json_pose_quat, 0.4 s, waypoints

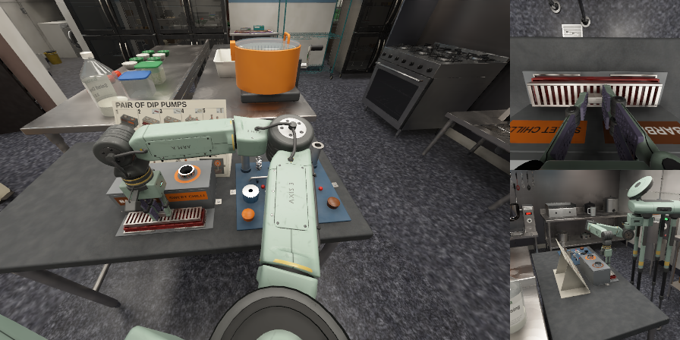R 442 392 866, 0 0 -100, -39 92 0, 23. Base. Camera 234 25 1335, 69 22 -69, 30 -95 0
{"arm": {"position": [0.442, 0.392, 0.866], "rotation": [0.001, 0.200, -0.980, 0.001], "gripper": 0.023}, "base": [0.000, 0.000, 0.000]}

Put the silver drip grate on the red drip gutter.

{"arm": {"position": [0.443, 0.392, 0.851], "gripper": 0.014}}
